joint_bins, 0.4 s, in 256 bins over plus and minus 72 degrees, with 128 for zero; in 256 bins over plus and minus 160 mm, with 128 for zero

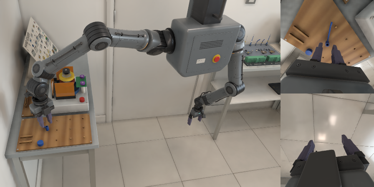R joints -22 10 -9 67 -8 -44 12, 170 -271 378, 0 0 -100, 11 -99 0, 94. L joints 36 119 -100 73 -38 38 -97, -15 812 861, -3 -3 -100, 40 -91 2, 32. Torso joints 347. Base. Camera -1006 815 1777, 71 -35 -61, -39 -92 8

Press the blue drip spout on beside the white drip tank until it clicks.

128 128 128 128 128 128 128 255 130 124 124 127 131 125 131 86 128 128 128 128
